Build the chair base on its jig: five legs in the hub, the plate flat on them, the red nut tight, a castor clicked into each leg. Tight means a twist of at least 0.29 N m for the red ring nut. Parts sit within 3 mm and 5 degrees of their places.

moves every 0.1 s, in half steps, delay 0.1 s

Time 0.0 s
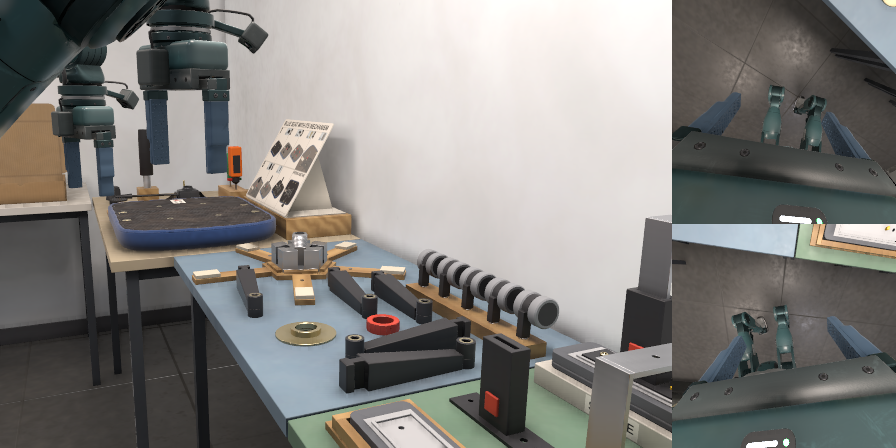C511 R460519420500600500570500428110e466478346 L405535490501600500569500428110e335491514

hold
B501501497
B504503490
B508505479
B512507468
B515510459
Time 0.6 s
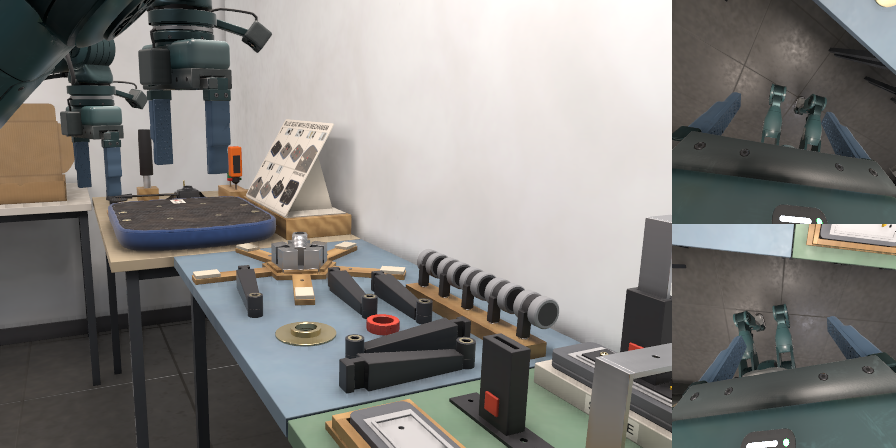C511 R462519417500600500565500424110e464478344 L411535491501600500565500424110e343491519

B518512450
B522514442
B525515435
B526517430
B528517425
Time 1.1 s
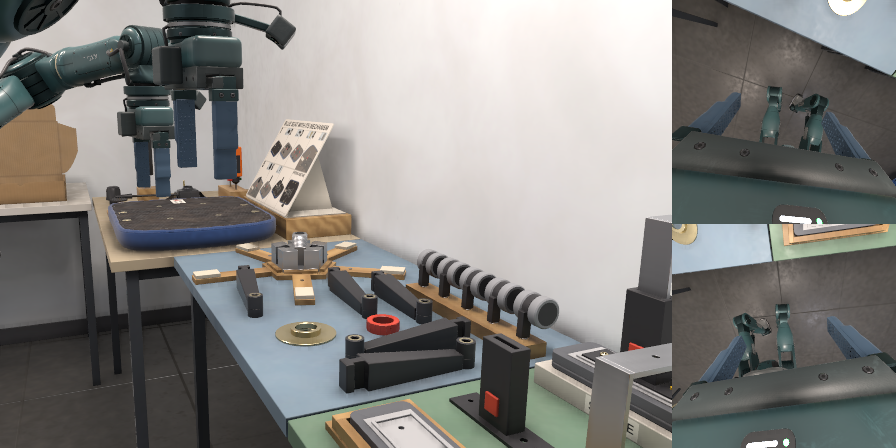C511 R469519408500600500547500412110e454478335 L435535490501600500546500411110e375491533

B529518422
B530518420
B530518421
B530518421
B529517424
